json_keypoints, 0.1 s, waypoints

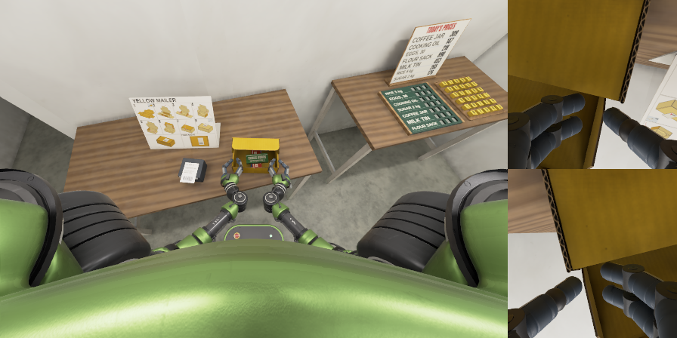R 489 -121 105, 98 12 -18, -9 99 13, 17, tips 0 -18 146, 12 16 147, -12 16 147. L 492 103 106, 97 -14 -18, 12 98 -13, 17, tips 0 18 146, 12 -15 147, -12 -16 147. Base. Head 0 66. Camera 93 0 910, 41 0 -91, 0 -100 0
{"right": {"points": [371.7, -135.2, 126.4, 490.7, -139.4, 102.8, 487.3, -103.1, 107.8], "thumb": [0.0, -18.0, 145.7], "index": [11.5, 16.0, 146.9], "middle": [-11.5, 16.0, 146.9]}, "left": {"points": [375.4, 119.9, 126.8, 494.5, 120.7, 103.2, 490.0, 84.3, 108.1], "thumb": [0.0, 18.5, 145.8], "index": [11.5, -15.3, 146.6], "middle": [-11.5, -15.9, 146.7]}, "base": [0.0, 0.0, 0.000], "head": [0.001, 1.152]}

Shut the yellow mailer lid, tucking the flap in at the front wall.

{"right": {"points": [341.5, -138.0, 140.8, 460.4, -142.3, 116.9, 457.2, -106.6, 121.8], "thumb": [0.0, -17.5, 145.7], "index": [11.5, 16.1, 146.9], "middle": [-11.5, 16.1, 146.9]}, "left": {"points": [345.5, 123.6, 141.5, 464.5, 124.8, 117.5, 460.2, 88.7, 122.4], "thumb": [0.0, 17.7, 145.6], "index": [11.5, -14.6, 146.0], "middle": [-11.5, -15.1, 145.9]}, "base": [0.1, 0.0, 0.000], "head": [-0.010, 1.148]}
